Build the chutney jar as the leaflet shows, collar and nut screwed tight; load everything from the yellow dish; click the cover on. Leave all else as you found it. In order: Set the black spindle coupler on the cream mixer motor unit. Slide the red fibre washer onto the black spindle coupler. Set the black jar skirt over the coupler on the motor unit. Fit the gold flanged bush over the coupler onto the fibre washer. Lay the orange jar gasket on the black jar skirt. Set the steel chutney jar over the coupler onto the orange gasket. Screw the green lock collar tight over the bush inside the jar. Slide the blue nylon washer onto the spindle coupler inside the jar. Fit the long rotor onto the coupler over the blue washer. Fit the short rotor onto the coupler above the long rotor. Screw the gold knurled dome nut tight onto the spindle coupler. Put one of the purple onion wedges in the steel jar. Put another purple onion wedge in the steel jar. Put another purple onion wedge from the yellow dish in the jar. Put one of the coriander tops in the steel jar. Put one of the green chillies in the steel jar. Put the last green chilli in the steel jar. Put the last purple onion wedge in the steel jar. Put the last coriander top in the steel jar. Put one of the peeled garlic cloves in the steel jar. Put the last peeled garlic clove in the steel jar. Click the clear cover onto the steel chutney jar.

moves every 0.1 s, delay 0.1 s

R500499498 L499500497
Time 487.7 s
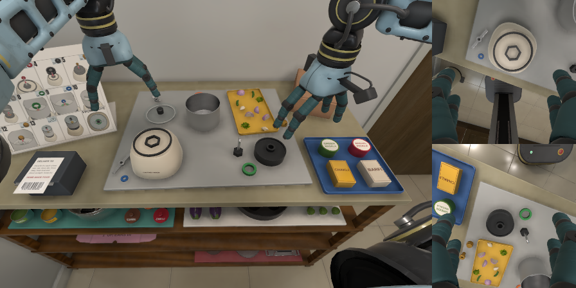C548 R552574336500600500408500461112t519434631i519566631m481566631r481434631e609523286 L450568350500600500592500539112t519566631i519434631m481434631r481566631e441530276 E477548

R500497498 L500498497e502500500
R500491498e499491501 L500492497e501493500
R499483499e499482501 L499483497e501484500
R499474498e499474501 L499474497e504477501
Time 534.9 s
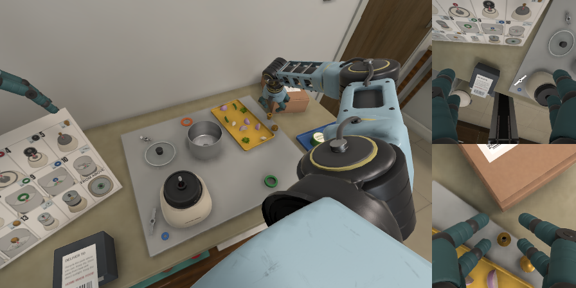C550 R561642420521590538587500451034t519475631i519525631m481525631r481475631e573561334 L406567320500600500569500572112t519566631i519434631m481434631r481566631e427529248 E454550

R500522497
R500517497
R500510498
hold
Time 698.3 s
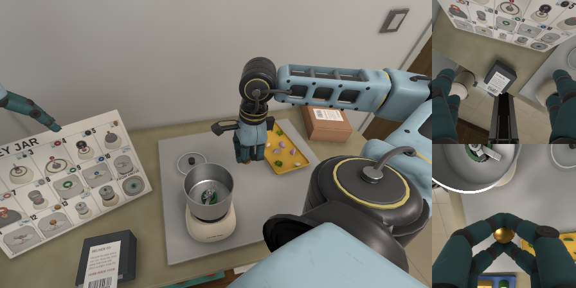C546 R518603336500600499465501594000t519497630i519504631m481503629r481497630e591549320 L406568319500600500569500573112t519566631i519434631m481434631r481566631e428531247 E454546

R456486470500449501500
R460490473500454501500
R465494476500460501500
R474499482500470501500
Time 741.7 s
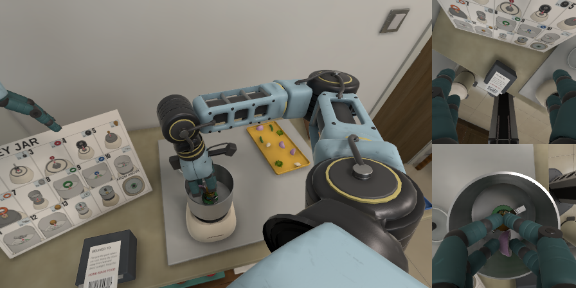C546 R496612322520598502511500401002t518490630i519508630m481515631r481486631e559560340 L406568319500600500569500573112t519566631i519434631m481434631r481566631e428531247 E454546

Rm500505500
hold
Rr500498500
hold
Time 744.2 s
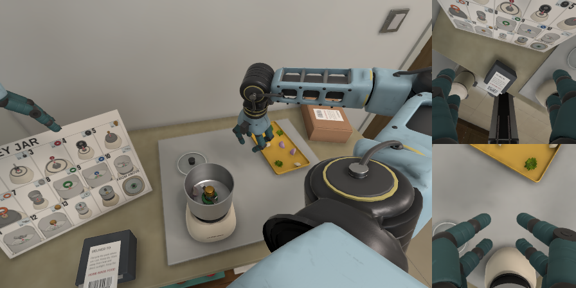C546 R533616366508598518580505440030t518477631i519523631m481523631r481477631e593546316 L406568319500600500569500573112t519566631i519434631m481434631r481566631e428531247 E454546

R552532550506470497500
R553533550507470497500
R553533549507471496500
R553532548507471496500
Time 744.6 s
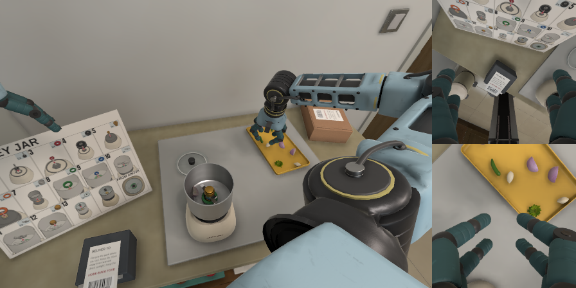C546 R549626383503597525595505468030t518477631i519523631m481523631r481477631e594546315 L406568319500600500569500573112t519566631i519434631m481434631r481566631e427531247 E454546

R551532546507472495500e493511511
R546530541507476495500
R538528534506480496500
R526524523505486497500
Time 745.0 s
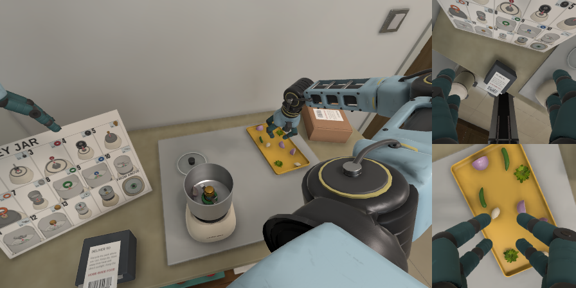C546 R564636397499595531600502496030t518477631i519523631m481523631r481477631e592549318 L406568319500600500569500573112t519566631i519434631m481434631r481566631e427531247 E454546

R516520514503491498500
R507514506
hold
hold
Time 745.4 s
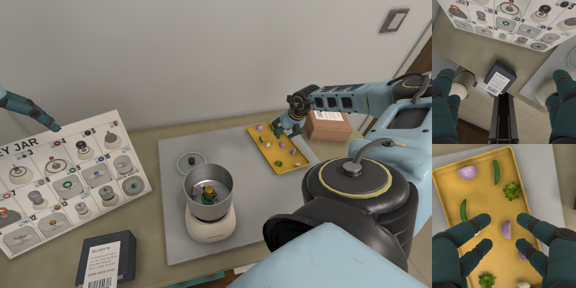C546 R569642402497594534600500506030t518477631i519523631m481523631r481477631e589551321 L406568319500600500569500573112t519566631i519434631m481434631r481566631e427531247 E454546

hold
hold
R501507501501498500500
R502515503501496500500
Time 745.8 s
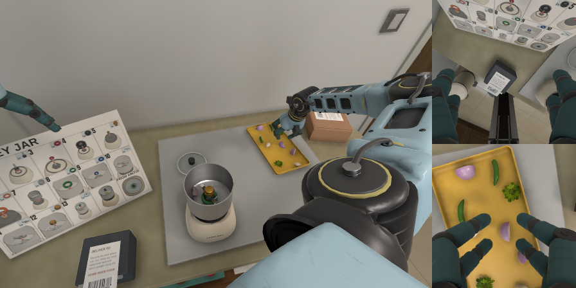C546 R569643403497594534600500507030t518477631i519523631m481523631r481477631e589551321 L406568319500600500569500573112t519566631i519434631m481434631r481566631e427531247 E454546

R503521504500496500500
R502523503500496500500
R501521501
R501518499
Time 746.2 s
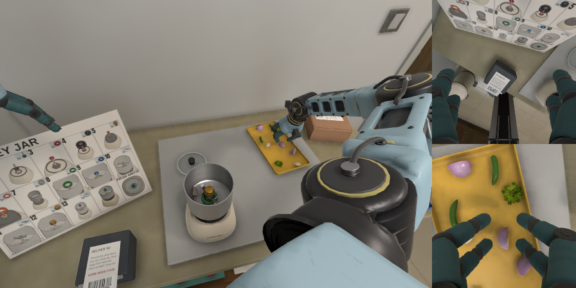C546 R570650404496594534599500511030t518477631i519523631m481523631r481477631e586554324 L406568319500600500569500573112t519566631i519434631m481434631r481566631e427531247 E454546

R500511498
R501506498
hold
hold
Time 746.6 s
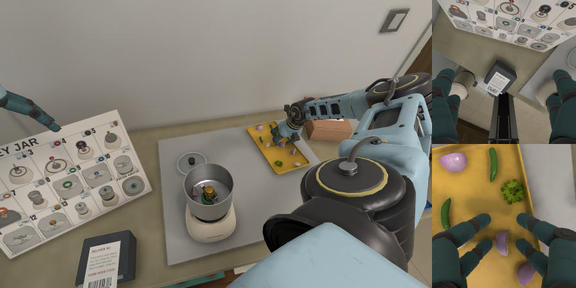C546 R570654404496594534599500512030t518477631i519523631m481523631r481477631e585555326 L406568319500600500569500573112t519566631i519434631m481434631r481566631e427531247 E454546

hold
Rt500506500i500495500m500495500r500506500
hold
Rt500506500i500495500m500495500r500506500
Rt500506500i500495500m500495500r500506500
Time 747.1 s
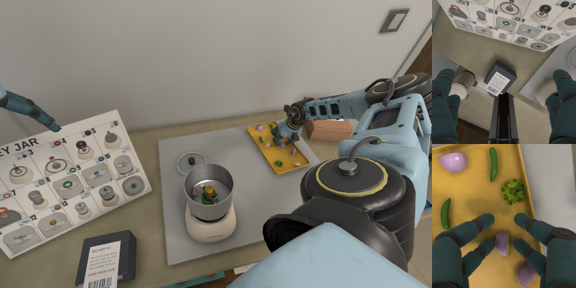C546 R570654404496594534599500512020t518483631i519519631m481519631r481482631e585555326 L406568319500600500569500573112t519566631i519434631m481434631r481566631e427531247 E454546

Rt500506500i500495500m500495500r500506500
Rt500506500i500495500m500495500r500506500
Rt500506500i500495500m500495500r500506500
Rt500506500i500495500m500499500r500501500
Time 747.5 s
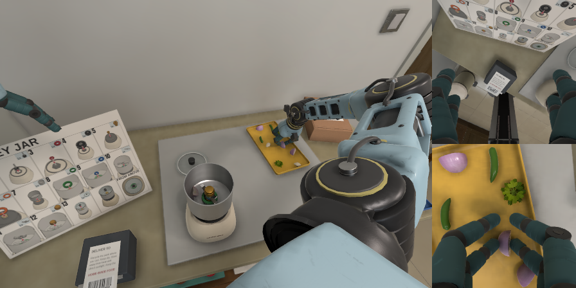C546 R570654404496594534599500512007t518490631i519513631m481514631r481487632e585555326 L406568319500600500569500573112t519566631i519434631m481434631r481566631e427531247 E454546

Rt500506500i500495500r500501499
Ri500495500
Ri500495500
R499496498t500502499i500498499m500497499r500503499
R499492498t500505497i500494496m500492497r500508497
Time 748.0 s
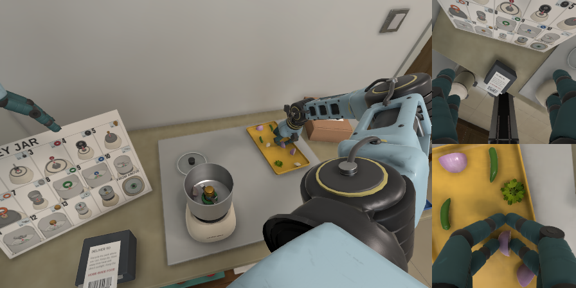C546 R570654404496594534599500512000t518495632i519508632m481515631r481487631e585555326 L406568319500600500569500573112t519566631i519434631m481434631r481566631e427531247 E454546

R499487499t500504498i500495497m500494498r500507498
R499483498r500506498
R495479498
R491477497
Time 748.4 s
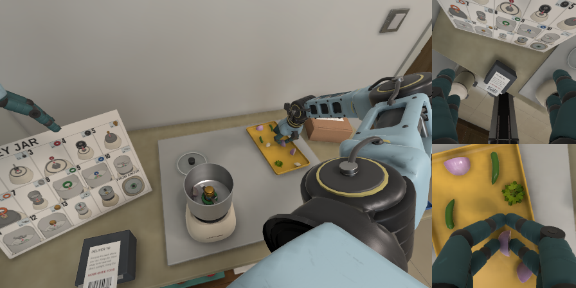C546 R570650404496594534599500512000t518496631i519508631m481514631r481488631e586553324 L406568319500600500569500573112t519566631i519434631m481434631r481566631e427531247 E454546

R486479497
R486482497
R489489497
R494493498i500496498
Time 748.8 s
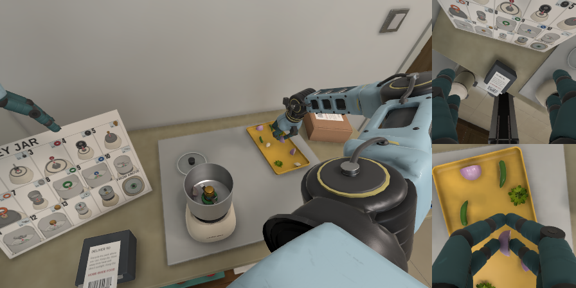C546 R566644404496594534599500512000t518496631i519508631m481514631r481488631e588551322 L406568319500600500569500573112t519566631i519434631m481434631r481566631e427531247 E454546

hold
Rt500502499
hold
hold
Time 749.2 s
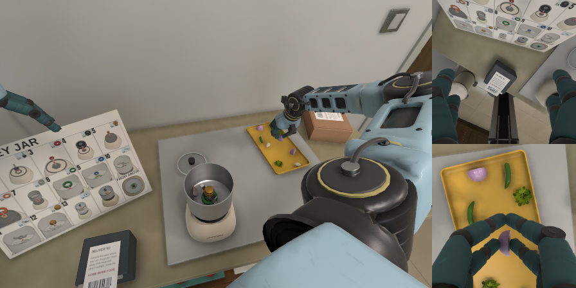C546 R565643404496594534599500512000t518496631i519508631m481514631r481488631e588551322 L406568319500600500569500573112t519566631i519434631m481434631r481566631e427531247 E454546

hold
R497493495500503500500
R493486490499506501500
R484479481497513503500
R476475471495520505500
R468472462494527506500i500497499e510495489
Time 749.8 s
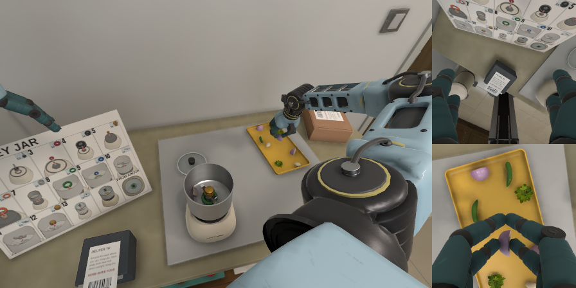C546 R562639400497594533600502503000t518496631i519508631m481514631r481488631e590549320 L406568319500600500569500573112t519566631i519434631m481434631r481566631e427531247 E454546

R463470456493532506500
R460468454493535506500
R459468452492536505500
R459468452492537505500
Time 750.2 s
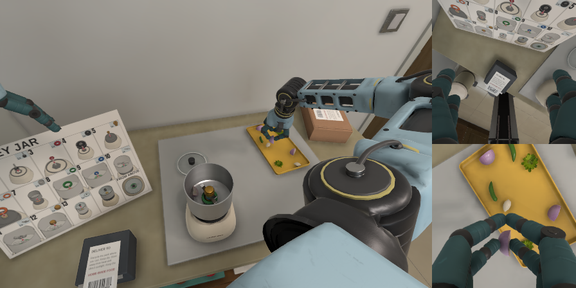C546 R551630388500596526595508470000t518496631i519509631m481514631r481488631e593547316 L406568319500600500569500573112t519566631i519434631m481434631r481566631e427531247 E454546

R458468451493537504500
R458468451493537504500
R458468451494537503500
R458469450494537502500
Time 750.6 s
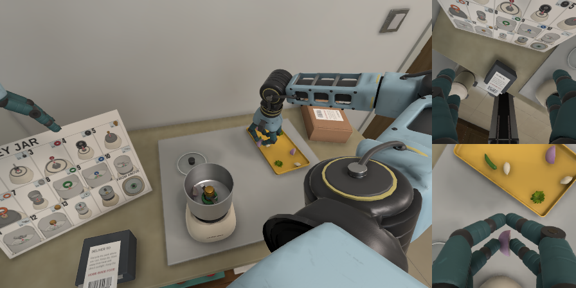C546 R538621373505598518576509435000t518496631i519509631m481514631r481488631e593547316 L406568319500600500569500573112t519566631i519434631m481434631r481566631e428531247 E454546

R458469450494537501500
R458469451495538500500
R458468451495538500500
R458468450495537499500
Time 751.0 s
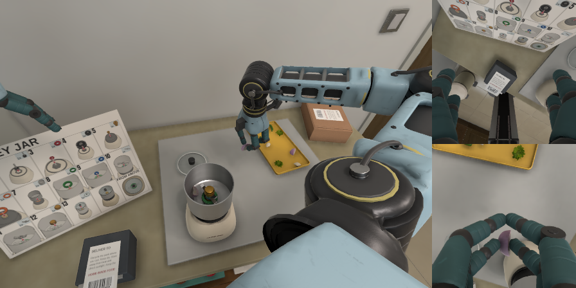C546 R525611358509599511544506410000t518496631i519509631m481514631r481488631e589548322 L406568319500600500569500573112t519566631i519434631m481434631r481566631e428531247 E454546

R458469450496537498500
R457472450496538497500
R457477450497538497500
R457488449497538496500e453510532
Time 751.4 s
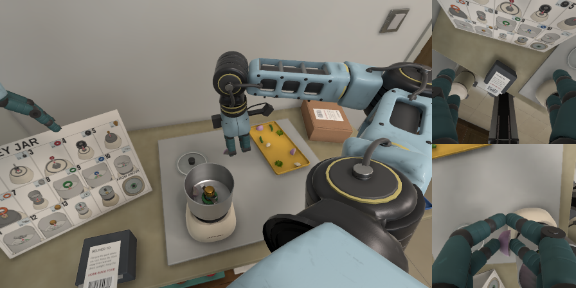C546 R512602343514599502505502400000t518496631i519509631m481514631r481488631e579552331 L406568319500600500569500573112t519566631i519434631m481434631r481566631e428531247 E454546

R458500451497537495500
R466515459498531496500
R475525469498523497500
R485528480
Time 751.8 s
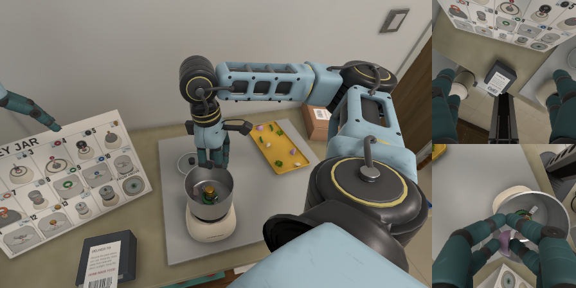C546 R500602329517598495468501405000t518496631i519509631m481514631r481488631e566555338 L406568319500600500569500573112t519566631i519434631m481434631r481566631e428531247 E454546

R493525488499507499500
R497516494
R499509497
hold
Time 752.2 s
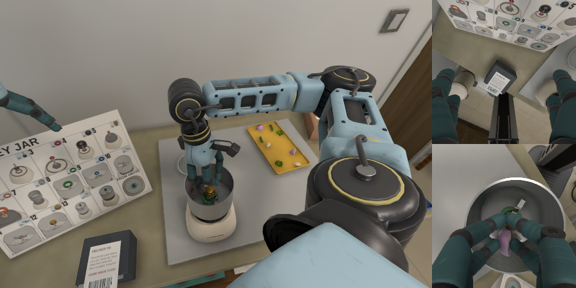C546 R498610326518598492460500408000t518496631i519509631m481514631r481488631e563557339 L406568319500600500569500573112t519566631i519434631m481434631r481566631e428531247 E454546

hold
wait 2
Rt500501499
Rt500497500i500500499m500497499r500503499
Rt500490500i500507500m500502499r500497499
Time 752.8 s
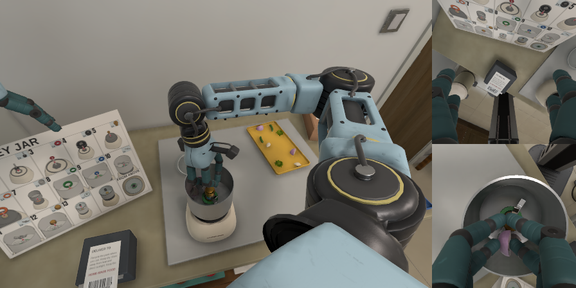C546 R498610326518598492460500408000t518495631i519509631m481514631r481488631e564557339 L406568319500600500569500573112t519566631i519434631m481434631r481566631e428531247 E454546

R500499498t500486500i500511500m500505500r500494500
Rt500488500i500510501m500505500r500494500
hold
hold
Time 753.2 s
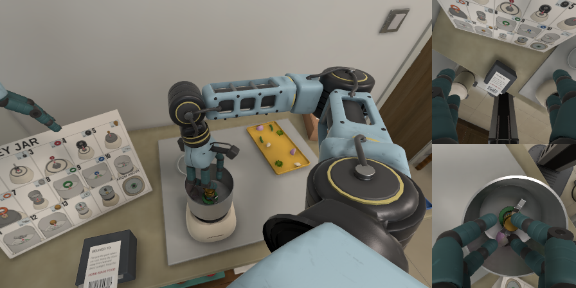C546 R498610326518598492460500408020t518481631i519518631m481518631r481482631e564557339 L406568319500600500569500573112t519566631i519434631m481434631r481566631e428531247 E454546

Ri500501500
Rt500501500
hold
hold
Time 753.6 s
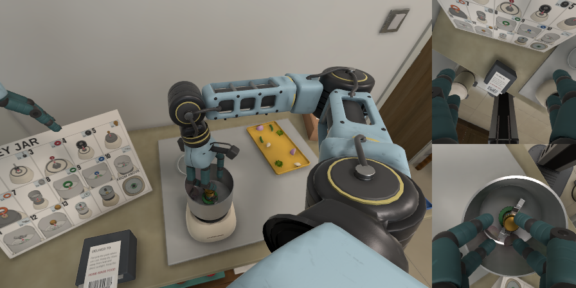C546 R498610326518598492460500408023t518481631i519520631m481519631r481481631e564557339 L406568319500600500569500573112t519566631i519434631m481434631r481566631e428531247 E454546

R501491499500499500500t500496500i500504500m500504500r500496500
R504482501500498500500
R513473510501494500500i500503500
R525471520501489500500
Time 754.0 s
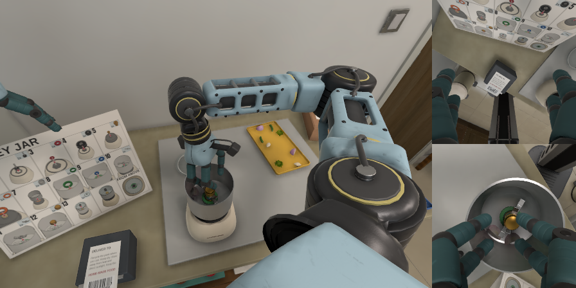C546 R499606327518598493462500408029t518477631i519523631m481522631r481478631e565556338 L406568319500600500569500573112t519566631i519434631m481434631r481566631e428531247 E454546

R539478532502483500500
R549488540502478500500
R555503545502475499500
R557514546502474499500
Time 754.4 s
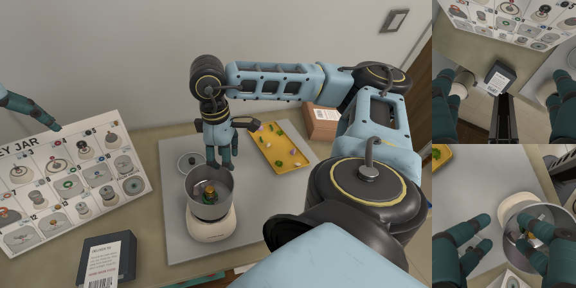C546 R512602338518598498482501402030t518477631i519523631m481523631r481477631e578552331 L406568319500600500569500573112t519566631i519434631m481434631r481566631e428531247 E454546

R557523545503474498500
R557528545503475498500
R558531545503475497500
R558532544503475497500e522492475
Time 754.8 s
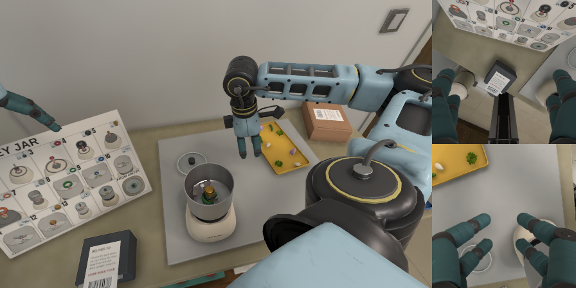C546 R529610353519598504509503400030t518477631i519523631m481523631r481477631e589548321 L406568319500600500569500573112t519566631i519434631m481434631r481566631e428531247 E454546

R559532543503475496500e518494478
R559532543503475496500
R559532542503474495500
R559532542503474495500
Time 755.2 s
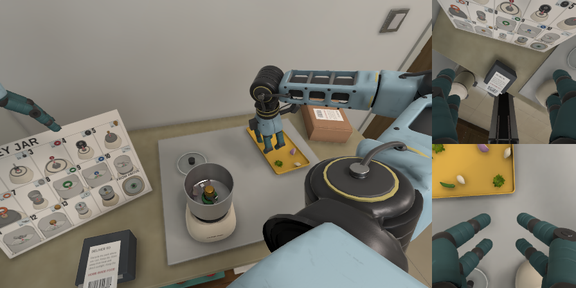C546 R547620367520597511535504406030t518477631i519523631m481523631r481477631e594546315 L406568319500600500569500572112t519566631i519434631m481434631r481566631e428531247 E454546

R560532541503475495500
R560532541503475495500
R560532540503475494500
R558531539503476493500e496506507
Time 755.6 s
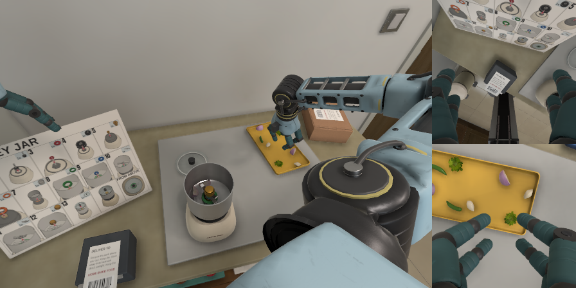C546 R565630381521596519559503419030t518477631i519523631m481523631r481477631e595545314 L406568319500600500569500573112t519566631i519434631m481434631r481566631e428531247 E454546

R551530534503479494500e494509510
R543528528502482495500
R530525519502487496500
R519520511
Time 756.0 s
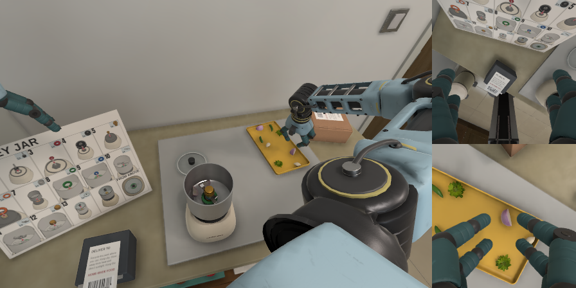C546 R579639391521595524574501433030t518477631i519523631m481523631r481477631e593547316 L406568319500600500569500573112t519566631i519434631m481434631r481566631e427531247 E454546

R509514505
hold
hold
hold
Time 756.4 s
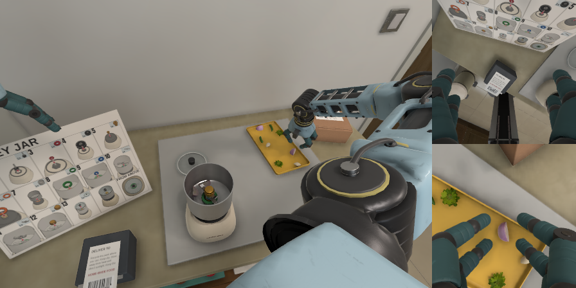C546 R581643392522594526576500435030t518477631i519523631m481523631r481477631e592548318 L406568319500600500569500573112t519566631i519434631m481434631r481566631e427531247 E454546

hold
R501507500500494500500
R502514502500489500500
R502520502500488500500
R502522501500490500500
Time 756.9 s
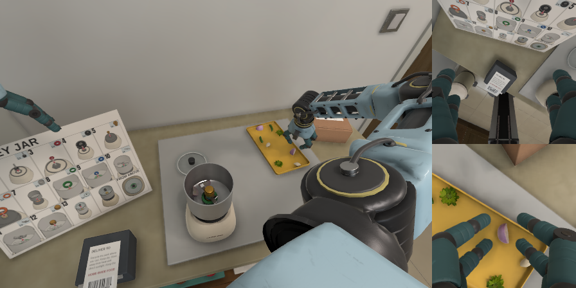C546 R582646393520594527580500440030t518477631i519523631m481523631r481477631e591549319 L406568319500600500569500573112t519566631i519434631m481434631r481566631e427531247 E454546

R501521500
R501518499
R500513499
hold
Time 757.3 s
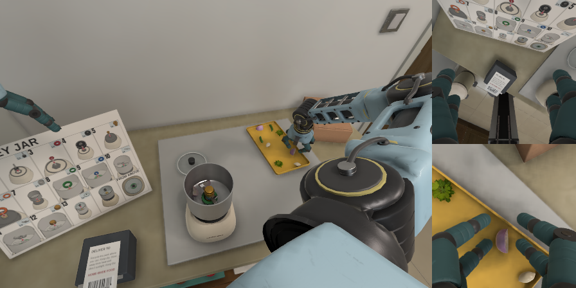C546 R582652394518594528584500446030t518477631i519523631m481523631r481477631e589551321 L406568319500600500569500573112t519566631i519434631m481434631r481566631e427531247 E454546

hold
hold
R500499498
Rt500504500i500495500m500495500r500505500
hold
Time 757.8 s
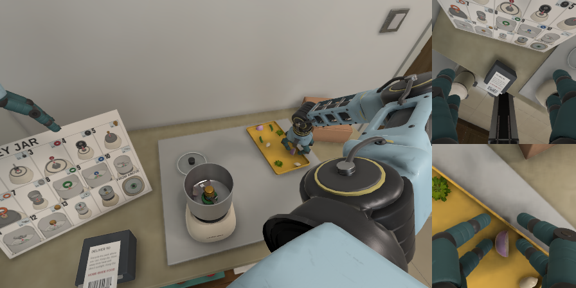C546 R582654394518594528584500446030t518477631i519523631m481523631r481477631e588552322 L406568319500600500569500573112t519566631i519434631m481434631r481566631e427531247 E454546

Rt500504500i500495500m500495500r500505500
Rt500504500i500495500m500495500r500505500
Rt500504500i500495500m500495500r500505500
Rt500504500i500495500m500495500r500505500
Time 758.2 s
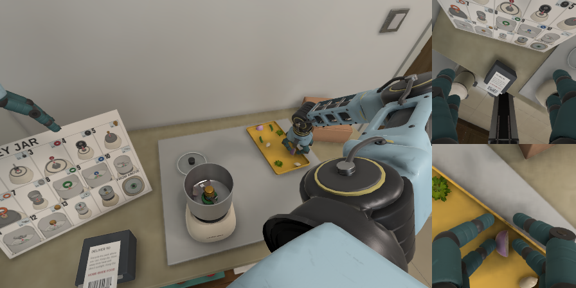C546 R582654394518594528584500446018t518482631i519517631m481517631r481483631e588552322 L406568319500600500569500573112t519566631i519434631m481434631r481566631e427531247 E454546

Rt500504500i500495500m500495500r500505500
Rt500504500i500495500m500495500r500505500
Rt500504500i500495500m500500499r500501500
Rt500504500i500495500m500500499r500500499
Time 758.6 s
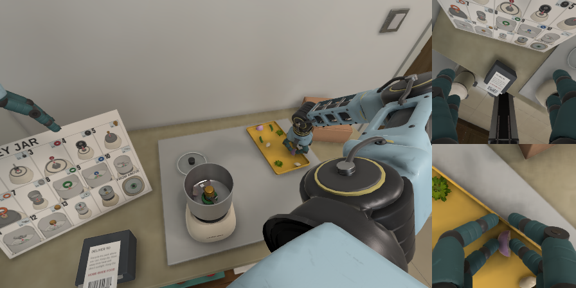C546 R582654394518594528584500446008t518487631i519511631m481514632r481486632e589552322 L406568319500600500569500573112t519566631i519434631m481434631r481566631e427531247 E454546

Rt500504500i500495500
Rt500504500i500495500
Rt500505500
Rt500501500i500499500r500501500
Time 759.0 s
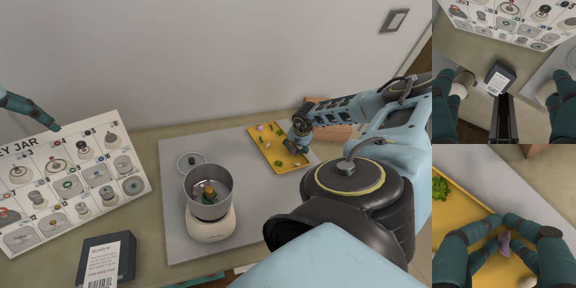C546 R582654394518594528584500446000t518492631i519506632m481514631r481486631e588552322 L406568319500600500569500573112t519566631i519434631m481434631r481566631e427531247 E454546

R500498498t500503498i500494497m500494498r500507498
R500496498t500502498i500494497m500495498r500506498
R500492499t500503498i500494497m500494498r500506498
R500488499t500503499
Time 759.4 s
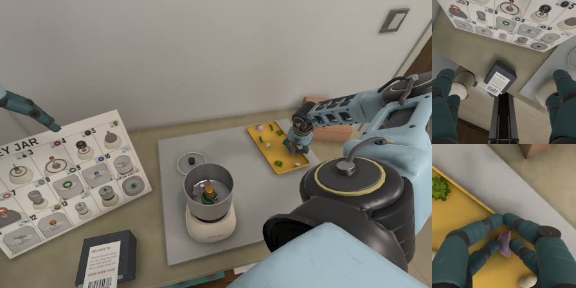C546 R582653394518594528584500446000t518492630i519505631m481513631r481487631e589551321 L406568319500600500569500573112t519566631i519434631m481434631r481566631e427531247 E454546

R499483499
R496479501m500495499
R492477504
R489479506
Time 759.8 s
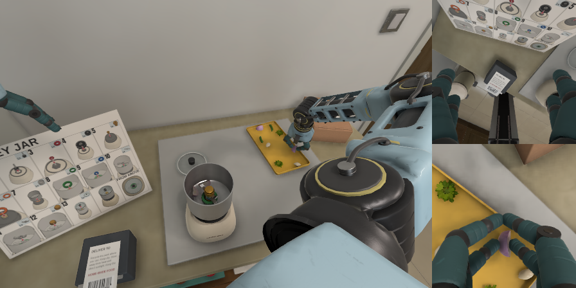C546 R581647394518594529584500446000t518493631i519505631m481513631r481487631e590550320 L406568319500600500569500573112t519566631i519434631m481434631r481566631e427531247 E454546

R488483506
R491488504
Rt500502499m500495498
hold
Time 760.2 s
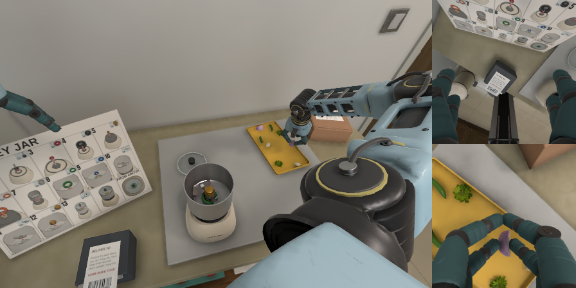C546 R578643396518594528584500446000t518492631i519505631m481513631r481487631e590549320 L406568319500600500569500573112t519566631i519434631m481434631r481566631e428531247 E454546

R499498499i500496498
hold
hold
R495492495
R489484489500502500500
